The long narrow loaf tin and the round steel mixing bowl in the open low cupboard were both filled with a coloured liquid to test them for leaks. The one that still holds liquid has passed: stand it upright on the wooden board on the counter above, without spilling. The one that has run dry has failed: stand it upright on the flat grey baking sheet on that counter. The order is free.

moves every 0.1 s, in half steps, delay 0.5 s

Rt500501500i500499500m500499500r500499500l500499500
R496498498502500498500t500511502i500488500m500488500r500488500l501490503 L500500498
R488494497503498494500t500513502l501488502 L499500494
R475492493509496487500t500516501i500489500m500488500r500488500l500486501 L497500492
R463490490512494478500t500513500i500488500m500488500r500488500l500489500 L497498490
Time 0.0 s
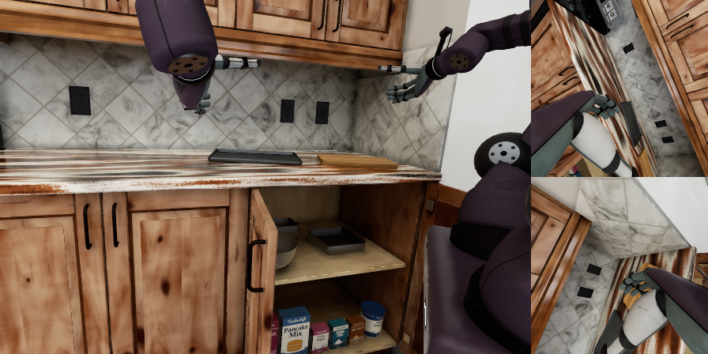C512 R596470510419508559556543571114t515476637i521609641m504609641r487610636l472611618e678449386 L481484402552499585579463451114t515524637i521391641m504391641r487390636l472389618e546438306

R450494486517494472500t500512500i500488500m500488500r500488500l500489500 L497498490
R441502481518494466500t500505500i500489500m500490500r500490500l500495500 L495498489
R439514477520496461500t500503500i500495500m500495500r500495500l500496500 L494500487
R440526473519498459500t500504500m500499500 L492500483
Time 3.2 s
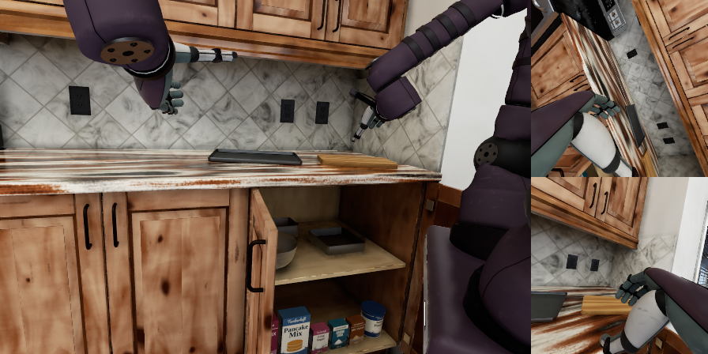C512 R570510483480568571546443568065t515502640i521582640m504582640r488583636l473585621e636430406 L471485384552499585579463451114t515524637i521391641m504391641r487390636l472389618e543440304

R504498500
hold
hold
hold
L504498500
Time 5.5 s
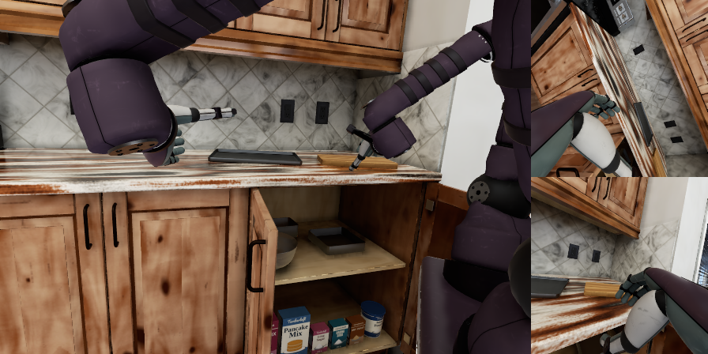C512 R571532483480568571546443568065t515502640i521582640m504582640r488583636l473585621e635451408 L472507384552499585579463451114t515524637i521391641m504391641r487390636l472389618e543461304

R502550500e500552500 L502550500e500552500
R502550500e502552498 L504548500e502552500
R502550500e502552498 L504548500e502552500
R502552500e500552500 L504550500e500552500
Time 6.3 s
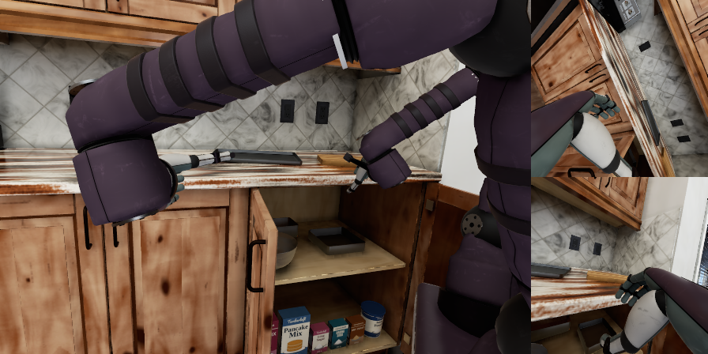C512 R571551483480568571546443568065t515502640i521582640m504582640r488583636l473585621e635471408 L472526384552499585579463451114t515524637i521391641m504391641r487390636l472389618e543481304

R502550500e500552500 L502550500e500552500
R502552500e500552500 L502550500e500552500
R502552500e500552498 L502550500e500552500
R502552500e500552500 L502550500e500552500
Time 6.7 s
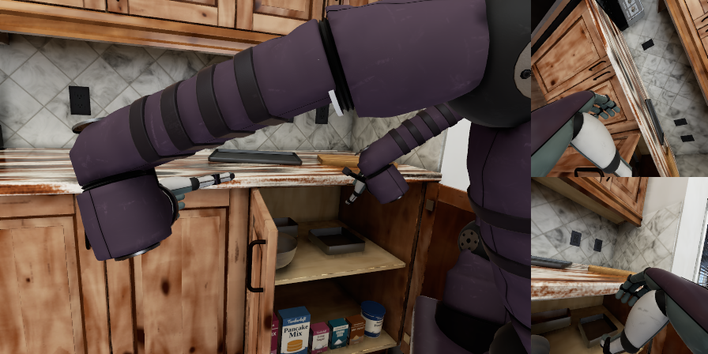C512 R571560483480568571546443568065t515502640i521582640m504582640r488583636l473585621e635480408 L472535384552499585579463451114t515524637i521391641m504391641r487390636l472389618e543490304

R502548500e503552494 L502546500e502552500
R502540500e506554485 L502540500e504552498
R502530500e508546481 L502530500e506542497
R502520500e507530487 L502520500e504528498
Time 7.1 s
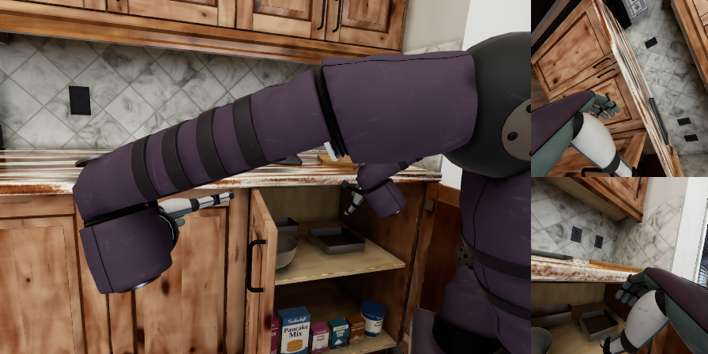C512 R571569483480568571546443568065t515502640i521582640m504582640r488583636l473585621e635489408 L472544384552499585579463451114t515524637i521391641m504391641r487390636l472389618e543499304

hold
hold
hold
R500502500500498496500
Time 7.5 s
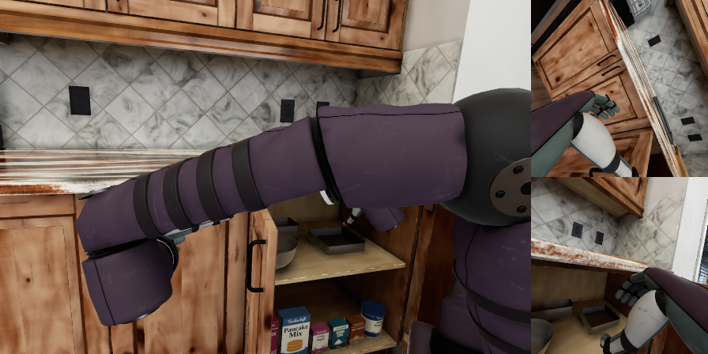C512 R571577484479568571546443568065t515502640i521582640m504582640r488583636l473585621e636498406 L472552384552499585579463451114t515524637i521391641m504391641r487390636l472389618e543508304

R498504500501494492500
R492508503500488484500
R485512508502482480500
R474520515501476474500
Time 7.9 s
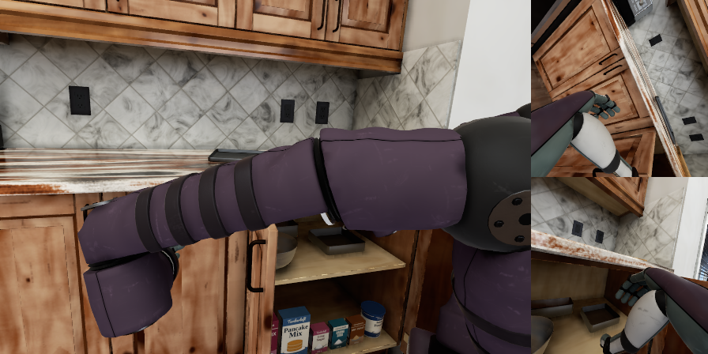C512 R571579483480568571546443568065t515502640i521582640m504582640r488583636l473585621e636500405 L472554384552499585579463451114t515524637i521391641m504391641r487390636l472389618e544509304

R464528520501472472500
R454538524503468471500
R447542524505466473500
R441548525507464475500
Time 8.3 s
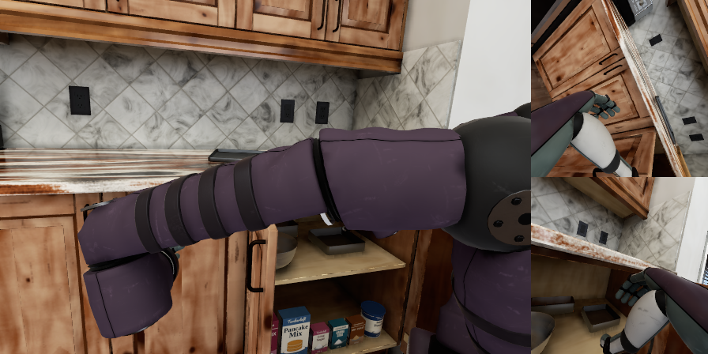C512 R570580484481569570537439570065t515502640i521582640m504582640r488583636l473585621e636500407 L472554384552499585579463451114t515524637i521391641m504391641r487390636l472389618e543509304

R435552526507464477500
R429558527509462477500
R424560525511462476500
R418564526514462478500
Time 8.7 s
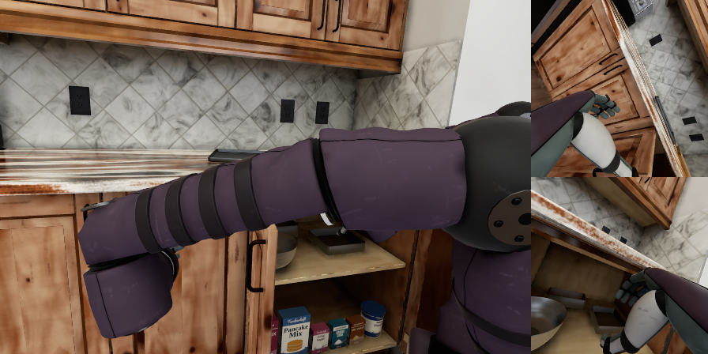C512 R562586488481571567513434574065t515502640i521582640m504582640r488583636l473585621e633500420 L472554384552499585579463451114t515524637i521391641m504391641r487390636l472389618e544509304

R416568526514464480500
R413572532514466482500e457590616
R414572538514466482500e459588598
R423568543512472486500e465580579
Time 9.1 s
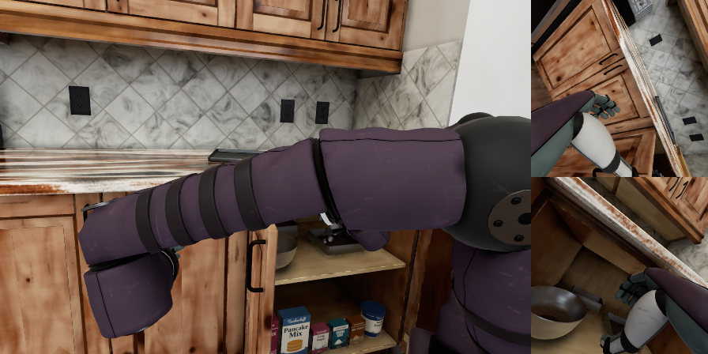C512 R550596492477571566486430571065t515502640i521582640m504582640r488583636l473585621e628509447 L472554384552499585579463451114t515524637i521391641m504391641r487390636l472389618e544509304

R435558546511478489500e471568560
R455542542507486495500
R472528536504492498500
R489514524
